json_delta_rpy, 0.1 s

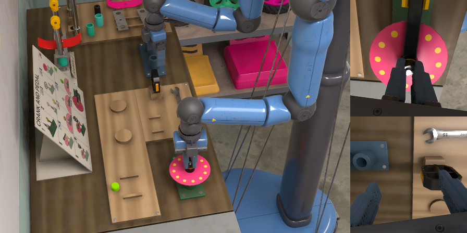R 393 -283 974, 0 0 -100, -17 99 0, 88. L 379 208 938, 0 1 -100, -99 10 0, 14. Base. Camera 644 1333 2295, -14 -69 -71, -98 20 -1

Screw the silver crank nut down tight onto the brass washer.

{"left": {"position": {"x": -0.8, "y": 0.0, "z": -0.1}, "rotation": {"roll": 0.4, "pitch": -0.1, "yaw": -11.1}, "grip": 0.00}}
